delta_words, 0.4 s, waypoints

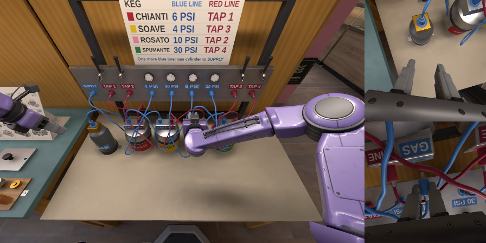R 51 470 461, 1 31 95, -100 0 1, 17. L -473 408 332, 15 94 31, 91 -1 -42, 38. Base. Head 1 48. Camera 738, 0 74 67, 100 0 0

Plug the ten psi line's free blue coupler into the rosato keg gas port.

R down 8 tipnear 1 close 17 L right 0 B500500500
